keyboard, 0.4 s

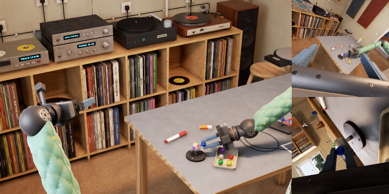R 251 1119 1724, -94 34 -6, 34 90 -27, 20. L -232 674 1286, 41 20 89, 89 -29 -34, 110. Camera 1185, -1 45 89, 100 1 0

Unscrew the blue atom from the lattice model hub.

R> i22 q8 j2 x10
